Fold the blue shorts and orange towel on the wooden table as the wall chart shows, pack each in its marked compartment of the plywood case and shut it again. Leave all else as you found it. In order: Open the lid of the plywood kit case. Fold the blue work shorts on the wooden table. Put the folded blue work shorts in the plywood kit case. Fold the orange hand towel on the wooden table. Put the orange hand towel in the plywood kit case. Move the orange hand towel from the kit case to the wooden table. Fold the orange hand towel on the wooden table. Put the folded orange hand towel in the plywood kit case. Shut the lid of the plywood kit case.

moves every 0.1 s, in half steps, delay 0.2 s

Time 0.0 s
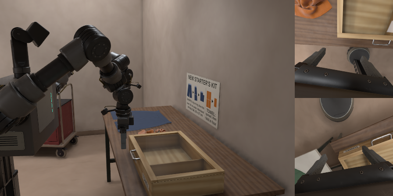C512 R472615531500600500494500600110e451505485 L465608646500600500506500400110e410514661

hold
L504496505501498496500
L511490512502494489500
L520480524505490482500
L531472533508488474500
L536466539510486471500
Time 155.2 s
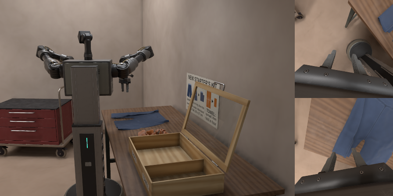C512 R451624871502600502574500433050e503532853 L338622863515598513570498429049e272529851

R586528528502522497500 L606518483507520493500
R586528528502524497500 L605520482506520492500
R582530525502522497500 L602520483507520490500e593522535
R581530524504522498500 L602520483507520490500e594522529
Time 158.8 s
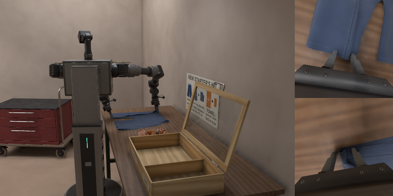C512 R523680891513599503523500403050e522573841 L417680846533594508523500403043e344585864

hold
hold
R500506500500500500492 L503502499500500500492
hold
R502504501
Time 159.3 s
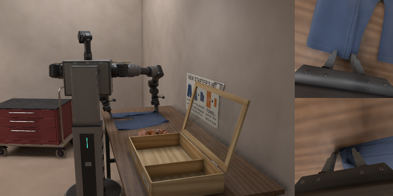C512 R523680890514599503523500403050e521573841 L417680846533594508523500403043e343587864

R501504503
hold
hold
R501504503502500501493 L501502498498500499494
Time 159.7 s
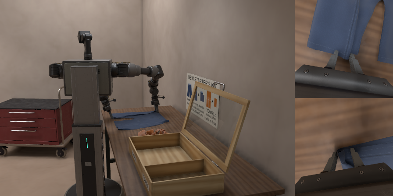C512 R523680890514599502523499403042e521573841 L417680846533594509523501403036e344587864

hold
R501506503502500501497 L500504500
hold
hold
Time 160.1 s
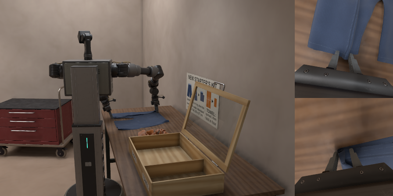C512 R523680890514599503523499403033e521573841 L417680846534594509523501403030e343587864

R501506503502500501492 L500504500499500502493
L500502500
R501504503
hold
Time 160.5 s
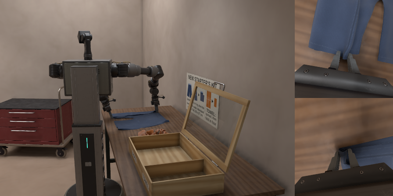C512 R523680890513599503523500403026e521573841 L417680846533594509523501403023e343587864

R501504503501500498500
R501504503501500498492 L501502498498500499494
hold
R499506502
L503504499
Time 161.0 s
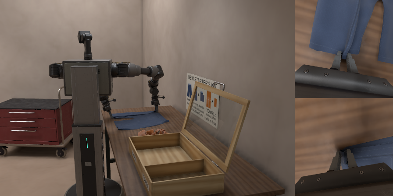C512 R523680890514599503523499403019e521573841 L417680846533594509523501403018e343587864

R501506503502500501492 L503504499499500502493
R501506503 L500502500
L500502500500500500494
L502502501498500499494
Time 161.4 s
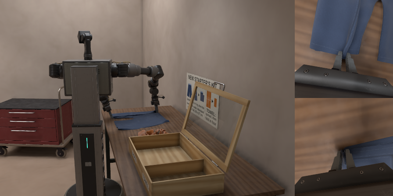C512 R523680890514599503524500403013e521573841 L417680846533594509524500403013e343587864

L503502499
hold
hold
R502502501500500500500 L502500501
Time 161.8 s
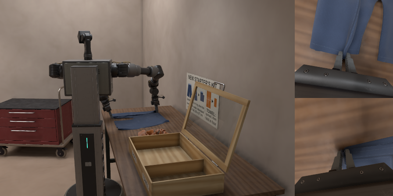C512 R523680890514599503523500403013e522573841 L417680846534594508524500403011e343587864

hold
hold
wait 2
R500504500500500500488 L500502500500500500489
L500504500
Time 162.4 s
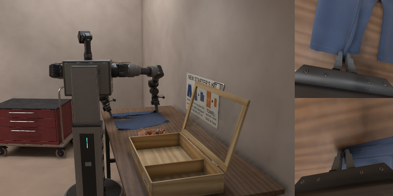C512 R523680890514599503524500403012e522573841 L417680846534594508524500403011e343587864

hold
hold
hold
hold
hold
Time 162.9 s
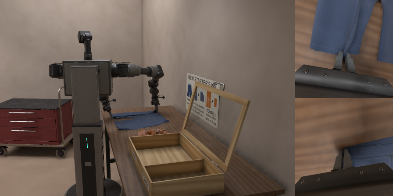C512 R523680890514599503524500403005e521573841 L417680846534594508524500403010e343587864

hold
R502494501 L502490501
R501480498 L503474499
R504464491504500501500 L503452499502500497500
R503452482506500502500 L502438497503500495500
R504446476509502501500 L503430495504500491500e485456514
R505446475509502501500 L503428495504500488500e484454513
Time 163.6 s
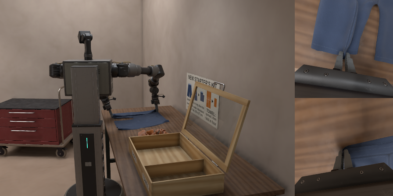C512 R524675889513599504524501403005e525569836 L418673846535593509524500403009e342582866

R507450473509500501500 L505430496502500487500e479458512
R507450473509500504500 L506430495502502487500e480458511
R507452468511500502500 L505430493502500487500
R509454465511500502500 L506430492502500487500
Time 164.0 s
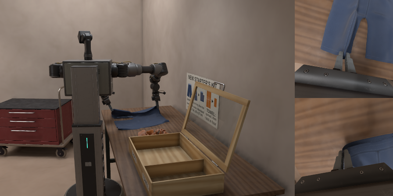C512 R524666885513599510523507403005e531565829 L418661846541591511524501403009e340575868

R507458461512500501500 L506430487504500488500
R507460461512500501500 L505432486504500488500
R508462460513500499500 L506430485505500486500
R510464458513500499500 L508432481502500487500
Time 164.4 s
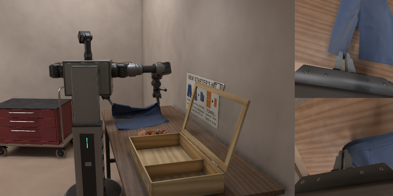C512 R526657878511598517523514404005e538562815 L419647844549586512523500403009e336567869

R510466458512502501500 L509434477502500487500e503454499
R510470454512502501500 L510436475504500488500e506448495
R511476452512500501500 L510438471504500488500
R511482449511500502500 L511442466501500491500
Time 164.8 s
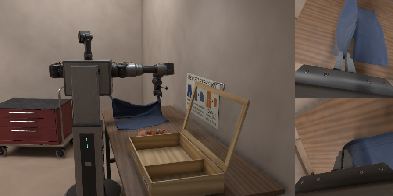C512 R528649870511596525523522405005e542562800 L421633840557581514524500403009e336559869

R512484447511500502500 L513442460501500491500
R511486449511500502500e499520414 L512448457503502492500
R510488458508500503500e498522426 L511458464503502492500
R507492468506500502500 L507470473
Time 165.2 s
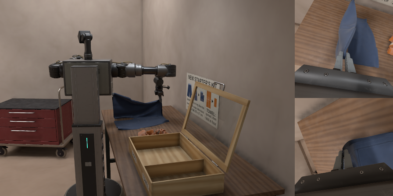C512 R531645859510594533522531407005e544565778 L424620833563576515524500403009e342545867

R503496485 L503484485
hold
R499500502
hold
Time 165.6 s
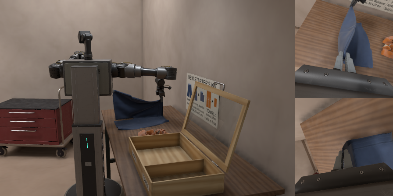C512 R532643853509593537522534409005e544568771 L425615828565575515523500403009e346541864

hold
R501498498502500501500
hold
hold
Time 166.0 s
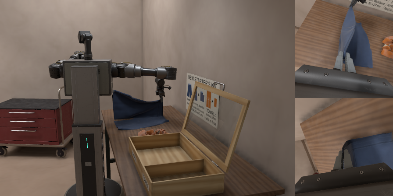C512 R532644853509593536522534408005e544568771 L425615828565575515523500403009e346541865

hold
hold
hold
hold
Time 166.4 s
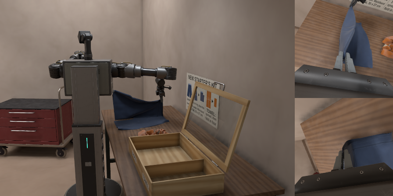C512 R532643853509592537522534409005e544568770 L425615828565575515523500403009e346541865

hold
hold
hold
hold
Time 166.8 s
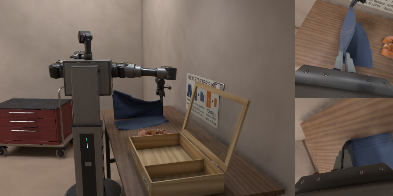C512 R532643853509592537522534409005e544568771 L425615828565575515523500403009e346541865

hold
hold
hold
hold
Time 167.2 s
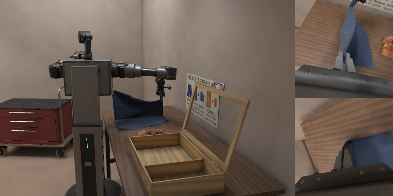C512 R532643853509592537522534409005e544568771 L425615828565575515523500403009e346541865

hold
hold
hold
R499500502 L499498502
L499498504 B499500500
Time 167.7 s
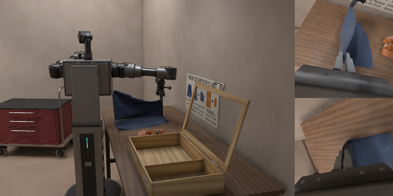C512 R532643853509592537522534409005e544568771 L425615828565575515523500403009e346541865

R499500504 B498500500
R499498504 L499500504 B497500500
R500498507 L498500506 B496500500
R499498509 L499500509 B495500500
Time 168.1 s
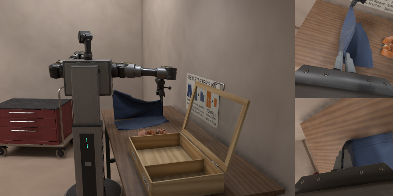C512 R532644853509592537522534409005e544568771 L425615828565575515523500403009e345541864

R499500512 L499498512 B495500500
R499500512 L499498512 B494500500
R500500514 L500500514 B493500500
R499498516 L499500516 B492500500
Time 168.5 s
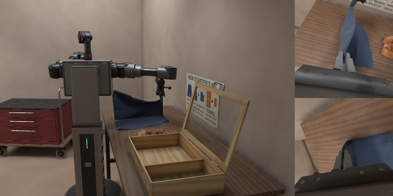C512 R532643853509592537522535409005e544567771 L425615828565575515523500403009e343542863

R499498516 L499498516 B492500500
R499498519 L497498518 B491500500
R498500520 L498500520 B490500500
R500498522 L498500523501498498500 B490500500
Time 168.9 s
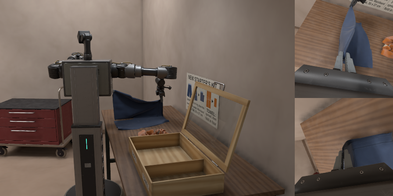C512 R532643853509593537522534409005e544566771 L425614828565575515523500403009e339544861

R498498523 L498500523 B489500500
R499498526 L497498525 B488500500
R499500526 L497498525 B487500500
R499498526 L499498526 B487500500
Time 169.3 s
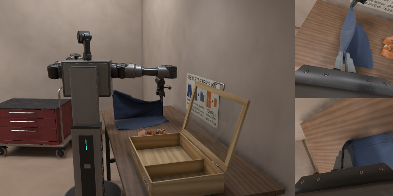C512 R532643853509593537522534409005e545565771 L425615828565574516524500403009e336546858

R499498526 L498500528 B487500500
R500498529 L498500530 B486500500
R498500530 L498500530 B485500500
R497500532 L498500530 B485500500
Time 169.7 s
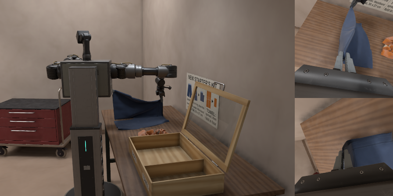C512 R532643853509593537522534409005e544564771 L425614828565574516524501403009e331549852

R499498533 L498498530e479504502 B485500500
R499498533 L499498533e479504502 B484500500
R499498533 L498498535e479504502 B484500500
R499500533 L498500535e479508502 B483500500
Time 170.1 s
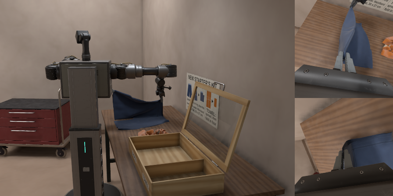C512 R532644853509593537522534409005e544563772 L425615828565574516524500403009e328550848

R499498536 L498500535500500500500 B483500500
R499498536 L498500535 B483500500
R499498536 L498498535 B483500500
R499500536 L498500538 B483500500
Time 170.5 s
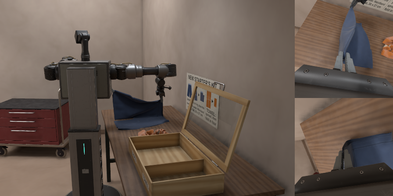C512 R532643853509593537522534409005e543561772 L425615828565574516523500403009e323552840

R498498538 L498500538 B483500500
R498498538 L498500538 B482500500
R498498538e485488539 L498498538 B482500500
R498498538e488490535 L498498535 B482500500
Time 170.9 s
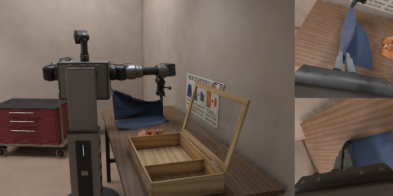C512 R532643853509593537522534409005e541561771 L425615828565574516523500403009e321553834

R498498538 L498498538 B482500500
R499500536 L498500538 B482500500
R498498538 L498498538 B483500500
R498498538 L497500537 B483500500
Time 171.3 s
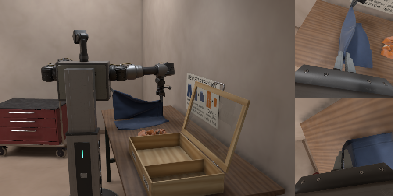C512 R532644853509593537522534409005e539559771 L425615828565574516523500403009e319554827

R498500538 L498500538e496494499 B482500500
R499498536501500498500 L498498535e496494499 B482500500
R499498533 L498498535 B483500500
R499498533 L498498535 B483500500
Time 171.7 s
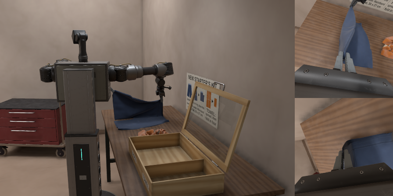C512 R532644853509593537522534409005e535559770 L425615828565574516523500403009e318554817

R498500535 L498500535 B484500500
R499500536 L498498535 B484500501
R499500533 L499498533 B484500501
R500498532 L500498532 B485500500
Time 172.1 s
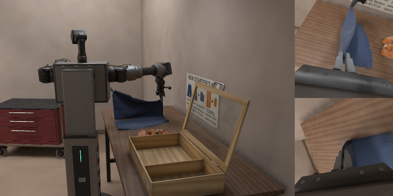C512 R532643853509592537522534409005e533559770 L425615828565574516523500403009e318555812

R498498530 L498500530 B485500500
R498498530 L498500530 B486500500
R498500530 L498500530 B486500500
R500498529 L498498528 B487500500
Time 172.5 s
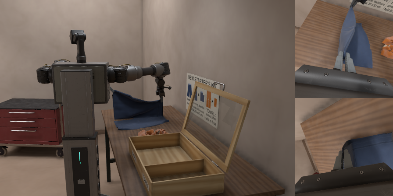C512 R532643853509592537522534409005e529559769 L425614828565574516524500403009e319555805

R500498529 L499500526 B487500500
R500498524 L498500523 B488500500
R497498525 L498500523 B488500500
R500498522 L498498523 B489500500
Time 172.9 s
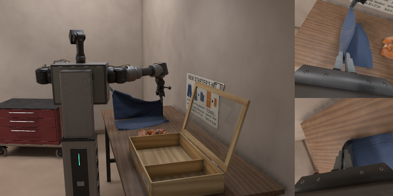C512 R532643854509592537522534409005e525560769 L425614828565574516524500403009e320556800

R498498523 L498498523 B489500500
R501500520 L497500522 B490500500
R499500519 L499500519 B491500500
R499500516 L499500516e510492500 B492500500
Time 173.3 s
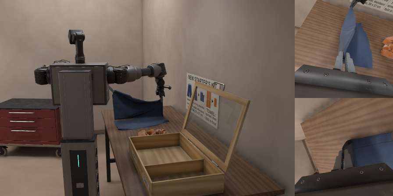C512 R532643853509592537522535409005e522561769 L425615828565574516524500403009e322556795

R499500516 L499500516 B492500500
R500498514 L498498513 B493500500
R499498512 L499498512 B494500500
R499498512 L500498510 B495500500
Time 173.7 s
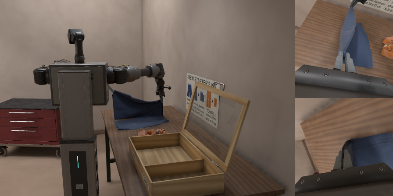C512 R532644853509592537522534409005e518561769 L425615828565574516524500403009e323555791

R500500510 L499500509 B496500500
R500500507 L499500509 B497500500
R499500504 B497500500
R499498504
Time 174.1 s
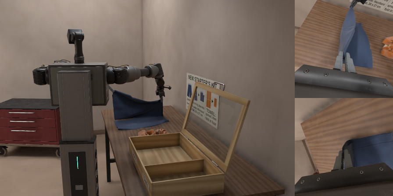C512 R532643853509592537522535409005e516562769 L425615828565574516524500403009e324555789

L499498502
hold
hold
hold
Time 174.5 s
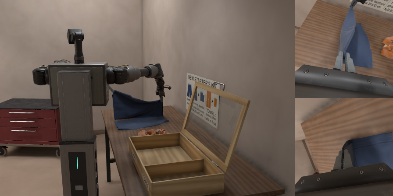C512 R532643853509592537522535409005e515562769 L425614828565574516524500403009e325555788

hold
hold
R502496489 L503498485
R504496481502500501500 L506498470
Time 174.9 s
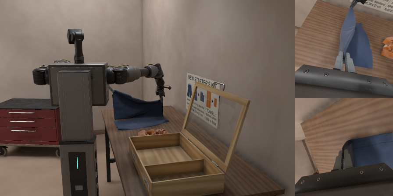C512 R532643854509592537522535409005e515562769 L425615828565574516524500403009e325555788

R508498471503500502500 L510500451502502501500
R509500465504500501500 L513504439504502501500
R508504460506500502500 L517512426506500502500
R508508457506500502500 L517518422506500502500
